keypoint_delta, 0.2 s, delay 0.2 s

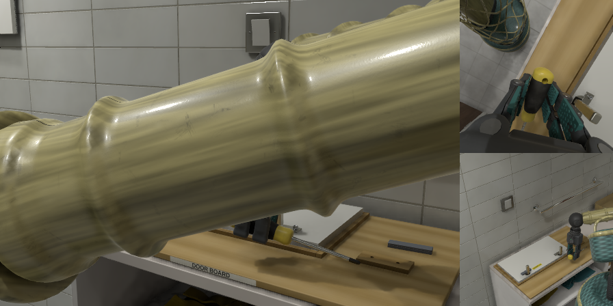R 41 262 722, -15 99 3, 36 3 93, 32. Camera 344, 0 21 98, 100 0 0

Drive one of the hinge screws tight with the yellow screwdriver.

R477475508486489471424487466
